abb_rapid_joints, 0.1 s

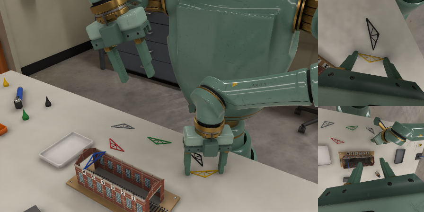R joints 115 31 -86 93 147 -103 85, 496 -72 280, -7 33 -94, -18 92 34, 50. L joints 99 22 -112 109 104 -82 143, 419 68 12, 0 0 -100, -51 86 0, 74. Torso joints 269. Camera 984 230 550, -76 -39 -52, -46 89 0
T_ROB_R: MoveAbsJ [114.7,31.4,-86.3,92.8,147.3,-102.5,84.7], vmax, fine, tool0;
T_ROB_R: g_MoveTo 50.2;
T_ROB_L: MoveAbsJ [98.6,22.3,-111.9,108.9,104.1,-81.9,142.9], vmax, fine, tool0;
T_ROB_L: g_MoveTo 74.2;
Set_torso [268.9];

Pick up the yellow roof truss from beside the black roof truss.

T_ROB_L: MoveAbsJ [99.0,22.6,-111.8,109.4,104.3,-82.0,143.2], vmax, fine, tool0;
T_ROB_L: g_MoveTo 69.3;
